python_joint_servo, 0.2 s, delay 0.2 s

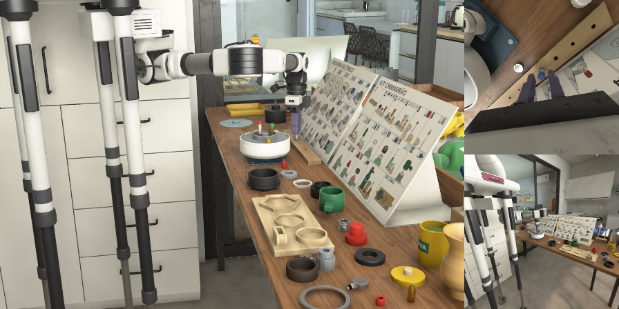R joints 70 96 -97 113 -87 82 90, 683 -115 53, 0 0 -100, 74 67 -1, 26. Torso joints 611. Base. Camera -273 -1662 527, 40 87 -29, 90 -43 -3
arm.servo_j([1.225, 1.682, -1.685, 1.964, -1.513, 1.429, 1.569])
arm.gripper.move(0.026)
torso.move(0.611)
base.move(0.000, 0.000, 0.000)

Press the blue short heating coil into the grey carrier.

arm.servo_j([1.224, 1.663, -1.690, 1.961, -1.532, 1.430, 1.565])
